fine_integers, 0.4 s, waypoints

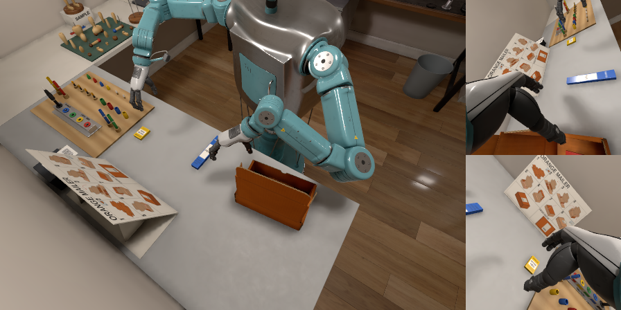R 511 -251 170, -1 0 -100, 92 39 0, 83, tips 15 -2 125, 21 96 126, 4 95 125. L 432 188 192, 0 0 -100, -82 57 0, 96, tips 15 12 123, 21 -106 124, 4 -106 126. Base. Camera 691 551 853, -32 -45 -83, -77 64 -5
51133,-25105,16976,-17344,-26117,16,8267,1518,-171,12466,2092,9643,12584,419,9548,12530,43202,18785,19177,-14541,27844,-25,9600,1522,1244,12260,2072,-10623,12400,389,-10625,12564,0,0,0

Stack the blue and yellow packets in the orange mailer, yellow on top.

58404,-26995,10129,-18582,-25311,-2,7035,1514,1112,12512,2085,8891,12671,420,8990,12529,43192,18763,19114,-14715,27760,-15,9600,1523,1165,12341,2031,-10569,12408,382,-10645,12561,-35,-4,2
